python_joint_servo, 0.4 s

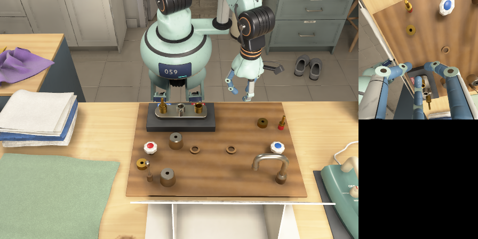R joints -29 22 94 -5 59 79, 436 236 1027, -3 -2 -100, 67 -74 0, 30, tips 0 -24 146, 20 11 146, -20 11 146. Torso joints 276. Base. Camera 1221 68 1738, -68 -3 -73, -2 100 -3
arm.servo_j([-0.498, 0.382, 1.633, -0.079, 1.038, 1.373])
arm.gripper.move(0.030)
arm.move_thumb(0.000, -0.024, 0.146)
arm.move_index(0.020, 0.011, 0.146)
arm.move_middle(-0.020, 0.011, 0.146)
torso.move(0.276)
base.move(0.000, 0.000, 0.000)

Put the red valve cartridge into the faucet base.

arm.servo_j([-0.645, 0.558, 1.398, -0.096, 1.097, 1.523])
arm.gripper.move(0.031)
arm.move_index(0.020, 0.012, 0.146)
